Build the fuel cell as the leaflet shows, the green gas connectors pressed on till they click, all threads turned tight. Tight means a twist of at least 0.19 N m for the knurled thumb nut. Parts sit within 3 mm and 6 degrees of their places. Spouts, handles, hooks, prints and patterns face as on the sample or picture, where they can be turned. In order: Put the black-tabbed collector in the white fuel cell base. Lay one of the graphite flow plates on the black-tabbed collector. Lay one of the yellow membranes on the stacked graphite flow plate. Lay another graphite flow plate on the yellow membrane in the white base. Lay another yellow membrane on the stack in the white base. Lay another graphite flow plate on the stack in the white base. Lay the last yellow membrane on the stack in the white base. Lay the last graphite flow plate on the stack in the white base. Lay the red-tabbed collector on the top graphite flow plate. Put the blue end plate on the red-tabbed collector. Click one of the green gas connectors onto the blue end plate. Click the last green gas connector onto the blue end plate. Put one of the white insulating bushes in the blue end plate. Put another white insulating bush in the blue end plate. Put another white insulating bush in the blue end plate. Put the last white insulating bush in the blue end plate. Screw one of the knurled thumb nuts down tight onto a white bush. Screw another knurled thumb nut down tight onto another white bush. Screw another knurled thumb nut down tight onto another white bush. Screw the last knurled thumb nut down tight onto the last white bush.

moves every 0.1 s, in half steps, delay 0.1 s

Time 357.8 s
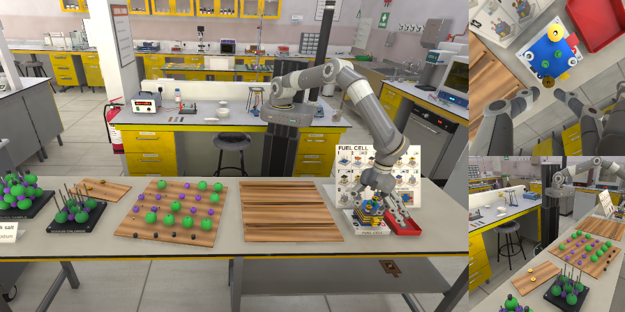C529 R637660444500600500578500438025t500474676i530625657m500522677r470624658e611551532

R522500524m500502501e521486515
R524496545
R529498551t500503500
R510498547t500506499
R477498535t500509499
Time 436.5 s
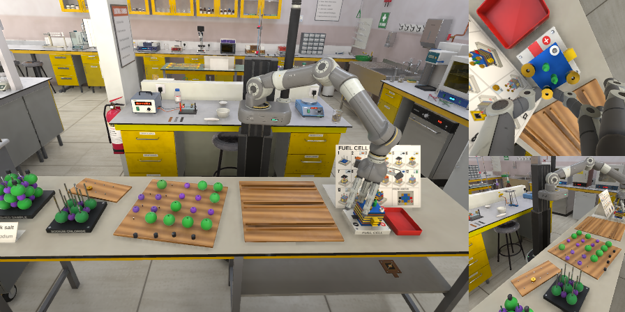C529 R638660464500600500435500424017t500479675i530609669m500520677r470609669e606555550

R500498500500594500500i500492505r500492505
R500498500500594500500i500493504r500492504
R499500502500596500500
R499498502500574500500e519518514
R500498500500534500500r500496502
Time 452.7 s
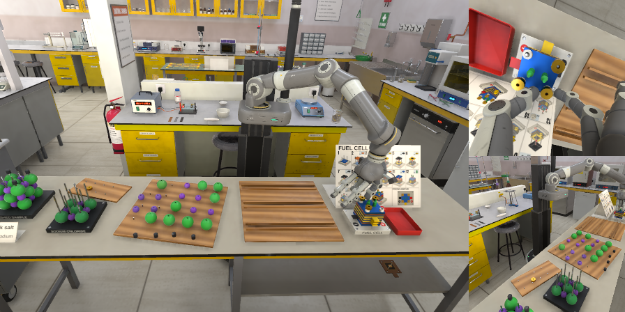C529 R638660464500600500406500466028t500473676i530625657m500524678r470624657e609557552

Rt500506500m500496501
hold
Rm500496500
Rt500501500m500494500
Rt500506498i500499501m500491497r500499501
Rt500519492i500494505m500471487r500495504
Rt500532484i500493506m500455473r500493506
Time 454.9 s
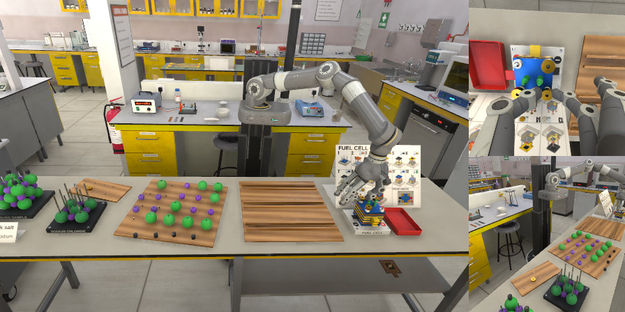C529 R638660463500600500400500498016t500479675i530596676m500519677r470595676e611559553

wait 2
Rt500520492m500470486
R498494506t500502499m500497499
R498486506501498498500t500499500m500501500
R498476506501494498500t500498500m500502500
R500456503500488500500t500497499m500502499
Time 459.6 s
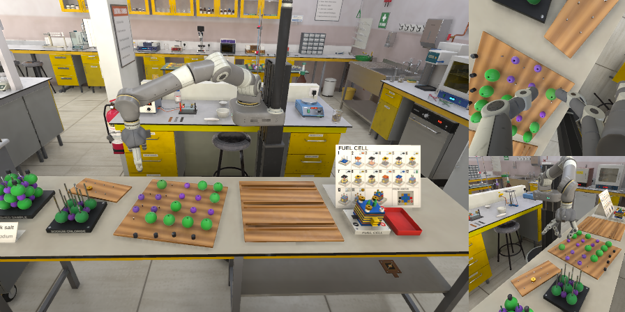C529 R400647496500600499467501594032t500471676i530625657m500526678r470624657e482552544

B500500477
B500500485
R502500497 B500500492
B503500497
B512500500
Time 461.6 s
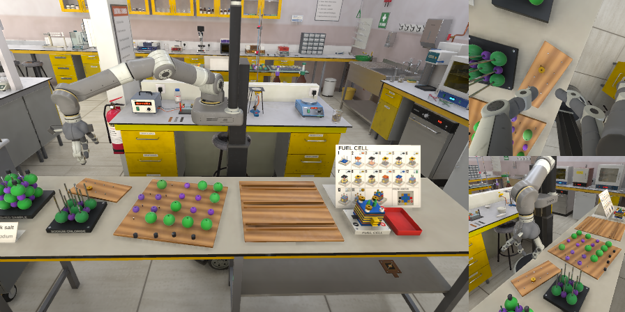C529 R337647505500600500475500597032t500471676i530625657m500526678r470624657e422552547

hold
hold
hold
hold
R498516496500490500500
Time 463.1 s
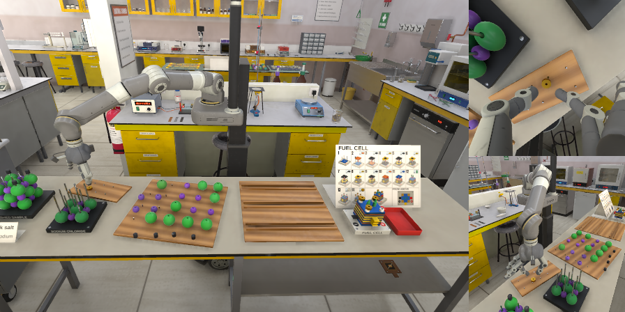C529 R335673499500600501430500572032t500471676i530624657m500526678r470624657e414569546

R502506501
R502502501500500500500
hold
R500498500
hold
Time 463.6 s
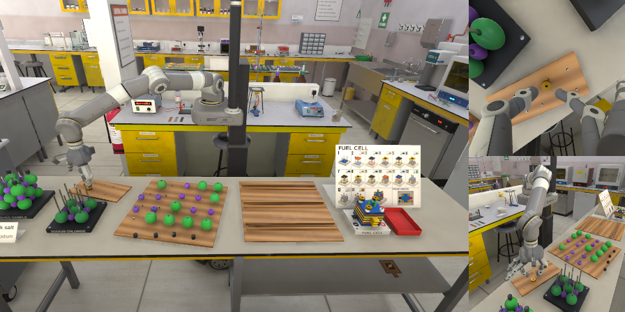C529 R335674499500600500429500571032t500471676i530624657m500526678r470624657e414569546

R499502502
R500514503
R503526502
R503532502
R499532502
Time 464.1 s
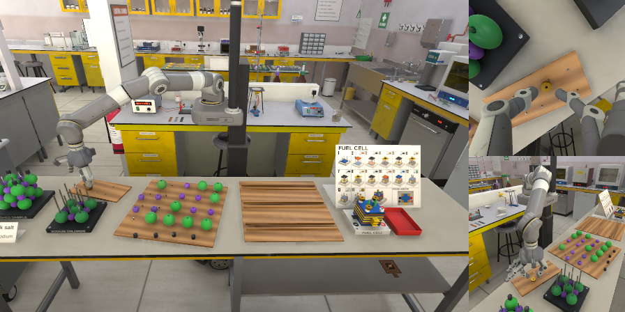C529 R335677499500600500429500571032t500471676i530624657m500526678r470624657e414571546

R499524502
R500516500
hold
hold
hold
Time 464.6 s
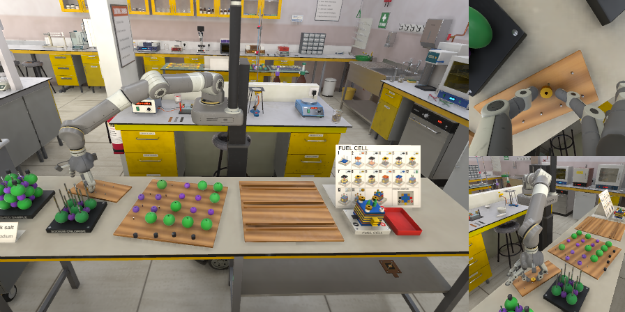C529 R335683500500600500429500571032t500471676i530624657m500526678r470624657e413574546

Rt500504500m500496500
Rt500505500m500495500
Rm500495500
Rt500505500m500495500
Rt500505500m500495500
Rt500501500m500499500
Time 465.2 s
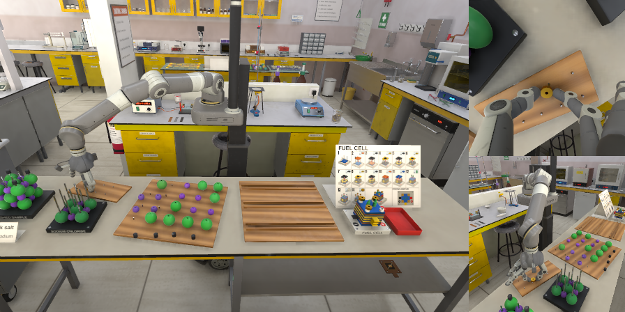C529 R335683500500600500429500571023t500476676i530624657m500522678r470624657e413574546

Rt500502499i500499501m500496498r500499501
Rt500505498i500494505m500491497r500494505
Rt500507497i500493506m500488495r500493506
R500492500i500492506m500489496r500492506
R500480500500498500500t500508497i500492506m500489496r500492506
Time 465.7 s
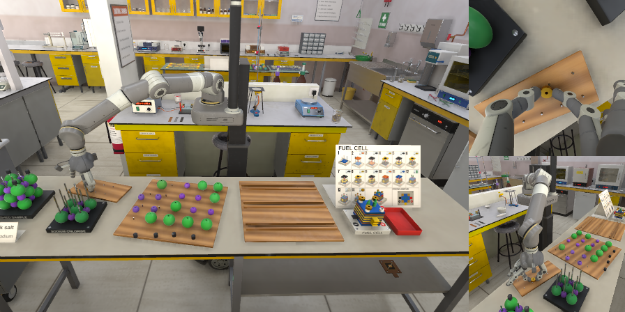C529 R335683500500600500429500571019t500477676i530620661m500520678r470620661e413574546

R502460501500490500500i500492506r500492506
R503442500500482500500i500492505r500492505
R508434499500472500500i500492505r500492505
R512432497501466498500i500492505r500492505
R515432496501464498500i500492505r500492505
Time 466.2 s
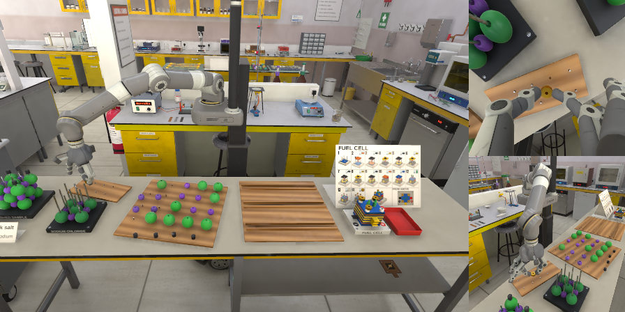C529 R336671499499600500420500560019t500477675i530608669m500519677r470608669e415565547

R515432496500464500500i500492505r500492505e518456503
R519432494500464500500i500492504r500492504
R522434494501466498500
R518444496501472498500
R512460497500478500500i500497501r500498501
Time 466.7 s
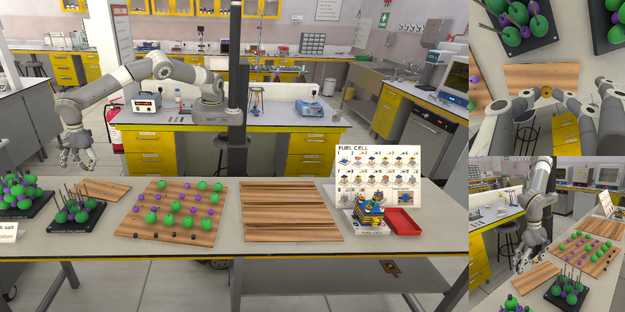C529 R341652498500600500404500529019t500477675i530597675m500519677r470597675e420552549

R507480498
R503494500501498498500
hold
hold
hold
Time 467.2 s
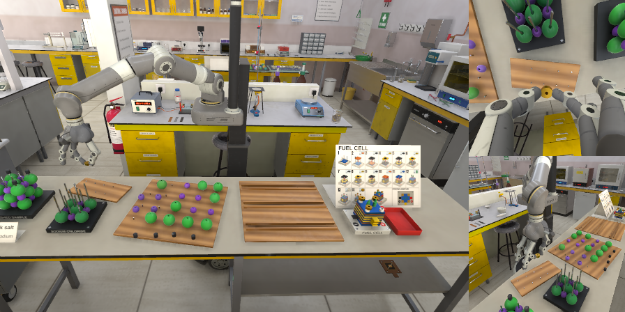C529 R343647497500600500402500520019t500477675i530594676m500519677r470595676e421548550

B495500500
B487500500
B477500500
B468500501
B459500501
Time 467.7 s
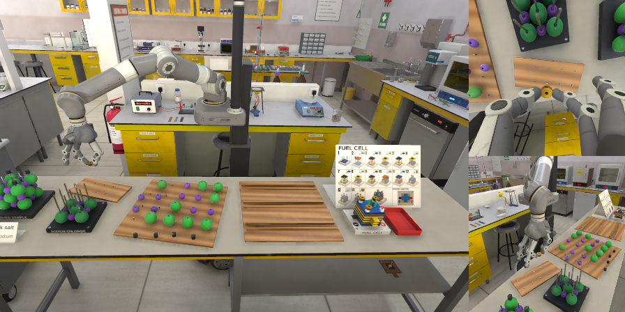C529 R348647498501600500402501520019t500477675i530594676m500519677r470595676e426548550

B452500501
B446500501
B441500501
B437500500
B435500501
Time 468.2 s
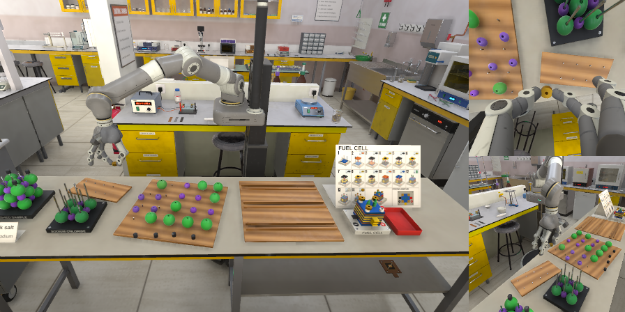C529 R376647498500600500402500520019t500477675i530594676m500519677r470595676e454548551

B433500501
B433500501
B434500501
B437500501
B441500501
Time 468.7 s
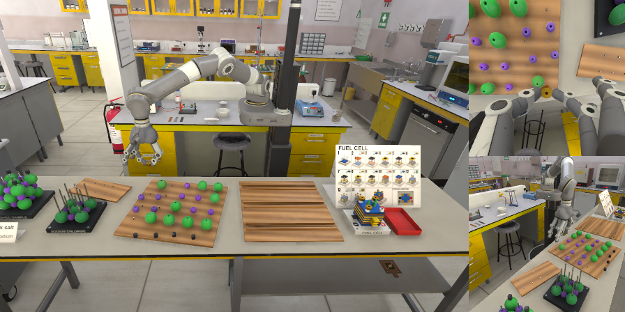C529 R414647499500600500402500519019t500477675i530594676m500519677r470595676e492548552

B447500501
B454500500
B461500500
B468500500
B477500501
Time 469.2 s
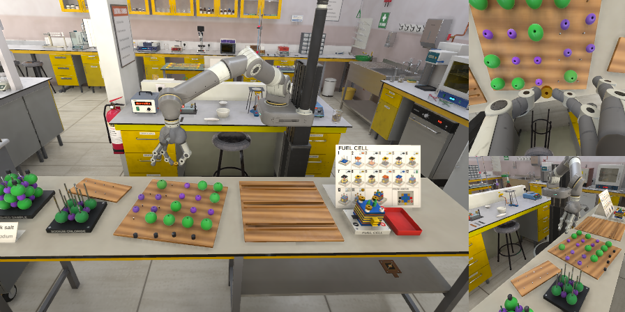C529 R442647501500600500402500519019t500477675i530594676m500519677r470595676e520548553

B487500501
hold
B500500505
B501500514
B500500523
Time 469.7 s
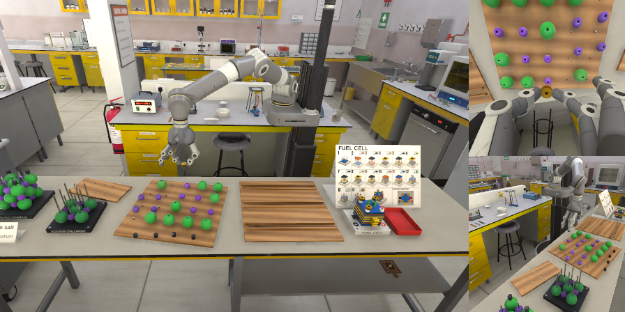C529 R449647500500600500402500518019t500477675i530594676m500519677r470595676e527548553

R504498498 B500500531
B500500539
R501500498 B500500547
B500500553
R503498500500498500500 B500500559
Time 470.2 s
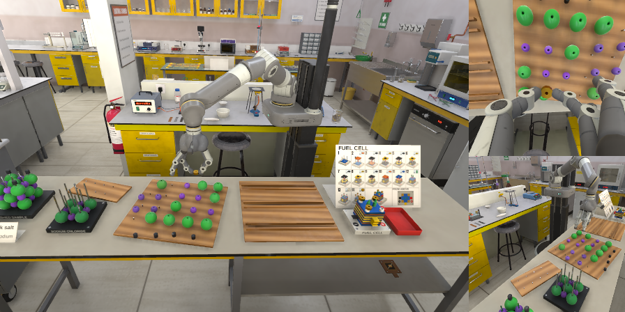C529 R467647482500600500400500505019t500477675i530594676m500519677r470595676e537548546

B500500565
B500500570
R503500500 B500500574
B500500577
B500500578
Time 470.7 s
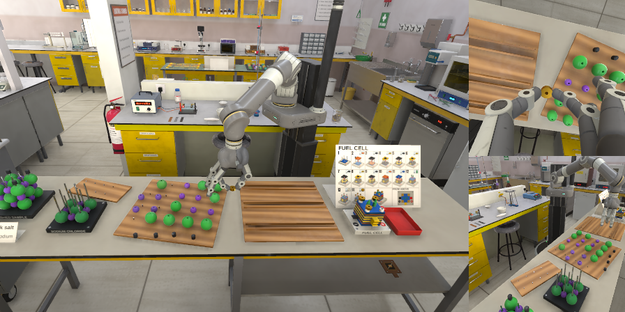C529 R509647456501600500402501479019t500477675i530594676m500519677r470595676e560548535

R500498500 B500500579
B500500580
B500500579
B500500577
B500500575
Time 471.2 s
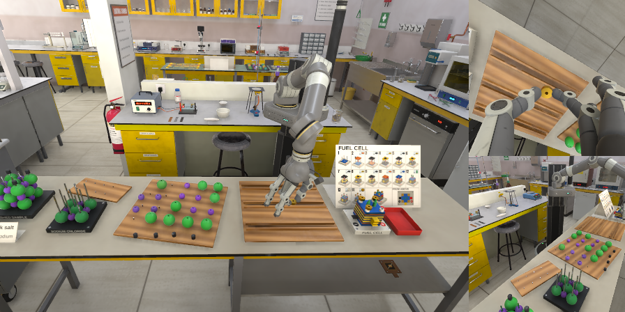C529 R566647439500600500413500450019t500477675i530594676m500519677r470595676e590549530

B500500571
B500500567
B500500562
B500500556
R497500500 B500500548
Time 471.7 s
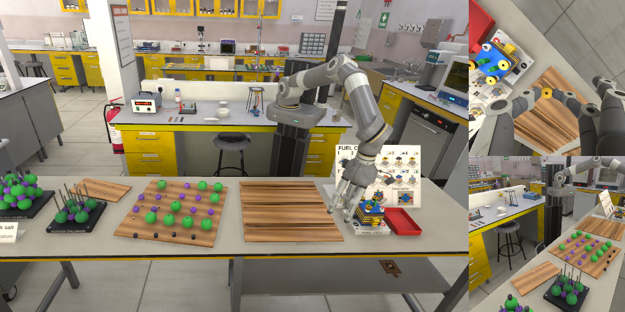C529 R617647439500600500430500429019t500477675i530594676m500519677r470595676e616549533

B500500541
B500500534
R497498500 B500500526
B500500517
R496498499 B500500508
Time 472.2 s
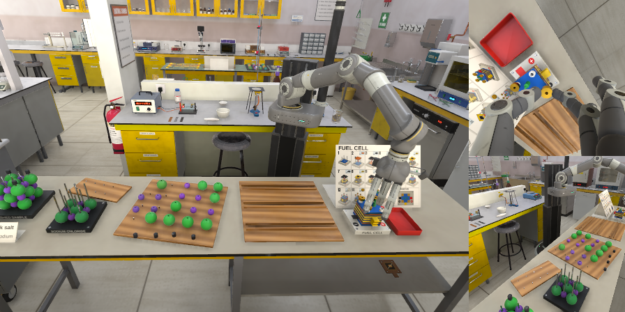C529 R645647445500600500442500419019t500477675i530594676m500519677r470595676e630548538

hold
hold
R500500500
hold
hold
R508504506500486500500
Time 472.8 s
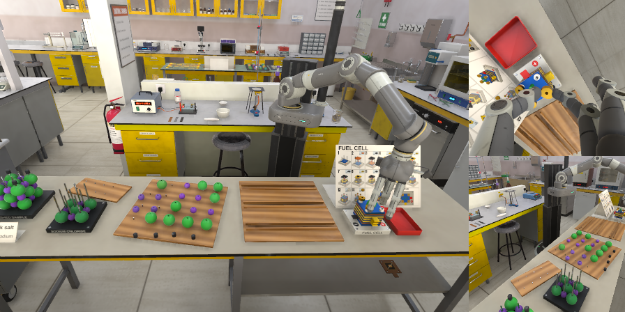C529 R647647446500600500443500418019t500477675i530594676m500519677r470595676e631548539

R518508513500474500500
R521514515500468500500
R521518515500466500500
R516522512500464500500
R511524508500468500500
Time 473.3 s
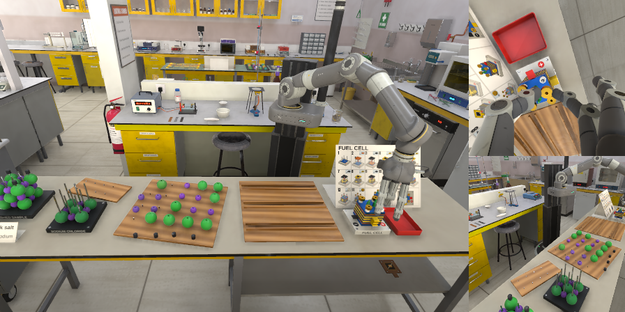C529 R651650449500600500463500407019t500477675i530594676m500519677r470595676e632548540

R505522504500482500500
R500516500
R499510502
R499504502498500499500
hold
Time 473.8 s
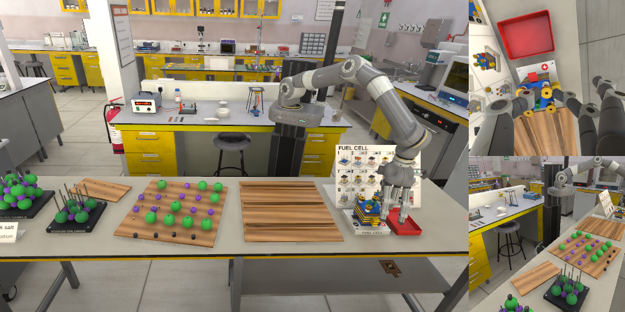C529 R653655450500600500478500402019t500477675i530594676m500519677r470595676e632549539

hold
R500500500
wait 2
R499504502
R500508503
R500510503
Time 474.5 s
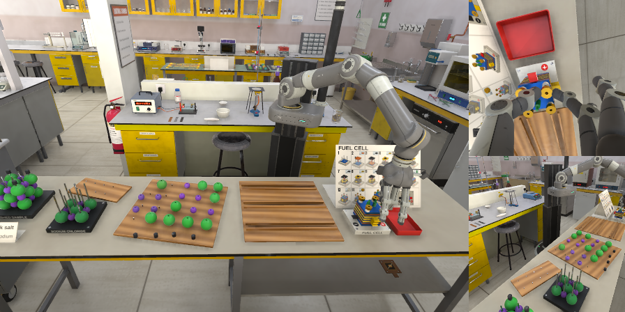C529 R653656450500600500478500402019t500477675i530594676m500519677r470595676e632549539

R500508500
R500508500
R500508500
R499506502
hold
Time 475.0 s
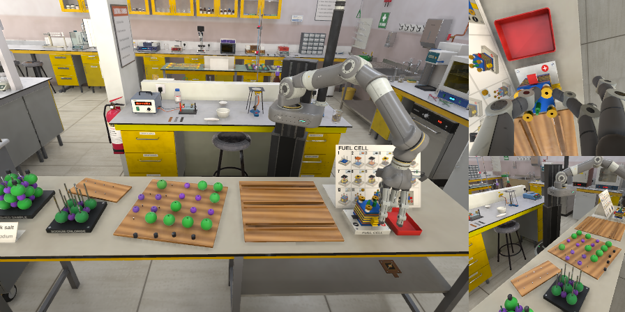C529 R653659450500600500478500402019t500477675i530594676m500519677r470595676e632550539

hold
R500500500
R502500501502506501500
R502500501502542501500
R502500501500580500500
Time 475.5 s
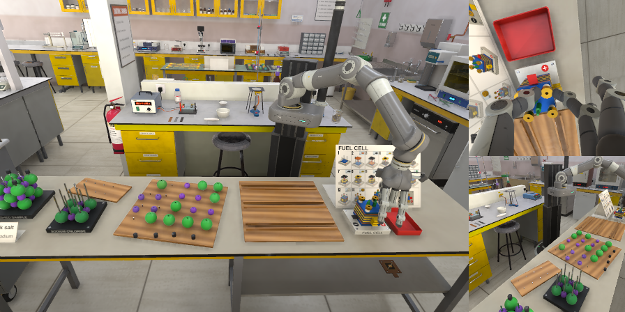C529 R653659450500600500472500404019t500478675i530594676m500520677r470595676e633550539

R502500501500596500500
R500500500500600500500
R500502500500600500500e531518515
R500500500500598500500
R500500500500598500500
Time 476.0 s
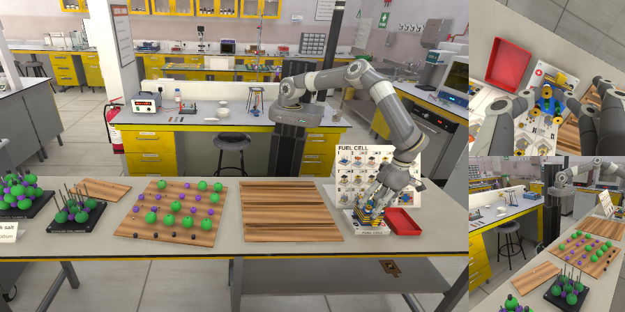C529 R653659450500600500406500466019t500478675i530594676m500520678r470595676e639554541

R500500500500592500500
R500500500499556502500
hold
hold
hold
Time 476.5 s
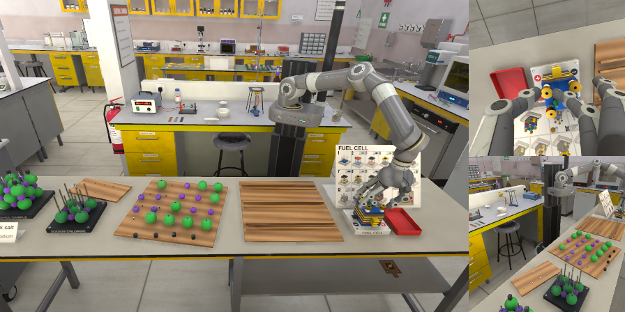C529 R653659450500600500402500519019t500478675i530594676m500520678r470595676e644557543

R500502500500486500500t500504499m500494498
R500504500500468500500t500501500m500499500
R500504500501436498500t500498500m500501500
R500504500500408500500t500497500m500502500
R500502500500396500500t500498500
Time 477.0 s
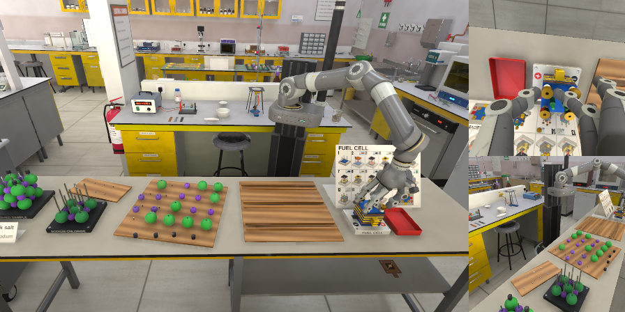C529 R653659450500600500402500482022t500476675i530594676m500522678r470595676e642556542

R500498503500402500500
R500498517500440500500
R497500528500480500500
R482500507
R471500476m500496499
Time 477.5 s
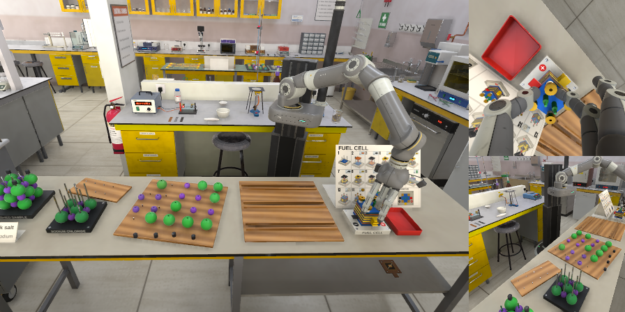C529 R653659454500600500428500431027t500475675i530594676m500526678r470595676e637550542

R482502460i500506497m500498499r500505497
R508500459i500514493r500513493
R516500455m500501500r500513493
R514502461t500509498
R534502505t500510498
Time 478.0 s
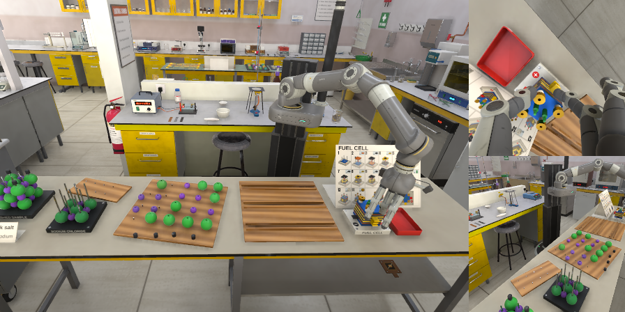C529 R653659444500600500428500431030t500469677i530606670m500523677r470607670e634558536

R553498549t500508498e541476538
R532496551t500501500i500507495r500507495
R487498530t500498500i500512492r500511492
R459502522t500497501i500512492m500499500r500511492
R447504528
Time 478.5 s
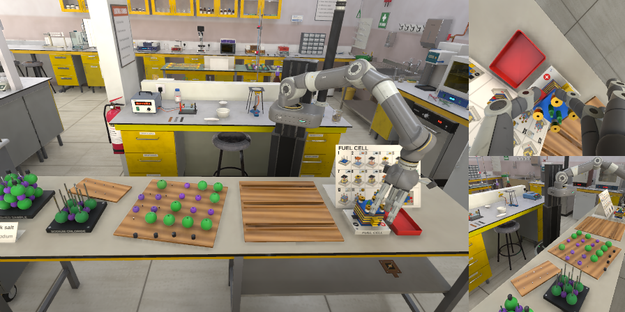C529 R659659451500600499429499430029t500476675i530616664m500528679r470615664e639554542

R453500510m500492499
R463498475i500503498m500492498
R485504459i500504496m500497499r500502498
R510502460i500503497m500500499r500503498
R513498455m500501501
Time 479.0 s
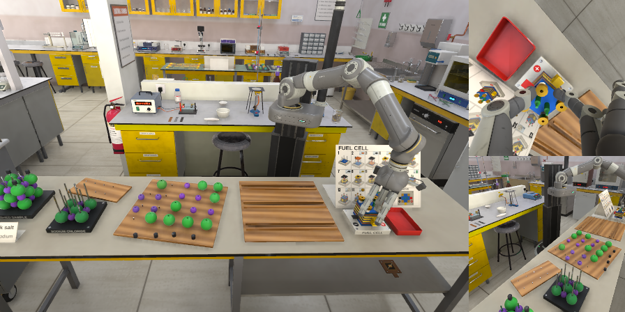C529 R651660449500600501428501431031t500468677i530622660m500522677r470621660e636553540

R514502461t500509498m500501501
R534502505t500509498
R554498548t500508498
R534496552498500499500t500502500r500500499
R487500530t500499500i500501499r500501499
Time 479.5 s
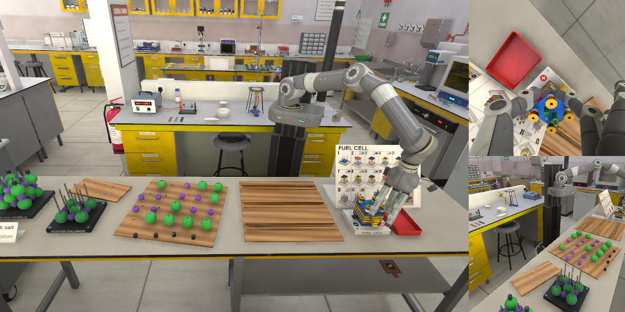C529 R660659450500600500428500431024t500476676i530623659m500524678r470623659e638558539

R459502522r500502498
R447502528t500498500m500498499r500503497
R452500512i500501499m500492497r500504496
R462498474m500492497r500504496
R485504457m500497499r500503497
